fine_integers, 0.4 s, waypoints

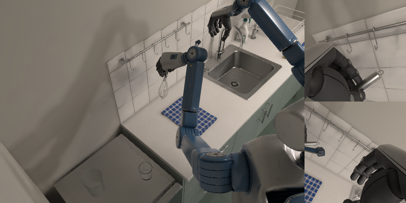R 910 111 615, -1 0 -100, 76 65 -1, 50, tips 22 31 176, 30 102 178, 6 103 178, -18 103 173, -39 106 155. L 870 402 427, 34 18 -93, -20 -95 -25, 13, tips 23 -48 176, 30 -84 178, 6 -82 177, -18 -80 172, -39 -81 155. Camera -367 419 1425, 70 5 -72, 1 -100 -6
90999,11133,61532,-13058,-28478,106,5012,2152,3088,17629,2963,10209,17805,569,10251,17784,-1753,10330,17264,-3921,10579,15516,86971,40220,42688,-28604,3610,-4670,1347,2266,-4818,17615,2999,-8367,17827,584,-8223,17722,-1770,-8018,17232,-3906,-8108,15527

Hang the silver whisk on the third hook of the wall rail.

91010,11141,61506,-13053,-28472,114,5035,2174,3059,17610,2958,10246,17773,571,10243,17788,-1758,10351,17267,-3917,10572,15519,88122,41655,47171,-31363,1447,-3784,12,2220,-8477,16114,2856,-6159,16966,597,-7424,17335,-1674,-7648,17111,-3900,-8104,15529
